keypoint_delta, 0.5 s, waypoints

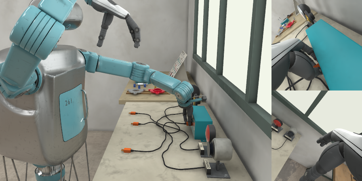R -54 56 825, 0 100 0, 97 0 -23, 96, tips 15 -12 123, 21 106 124, 4 106 125. L 262 478 1258, 17 98 1, -6 3 -100, 13, tips 11 -33 124, 21 -61 126, -1 -62 125. Base. Camera 533, 0 24 97, 100 2 0

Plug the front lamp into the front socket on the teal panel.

R499500500 L500500500499500495499500504t500503500i500497500m500497500 B500500500
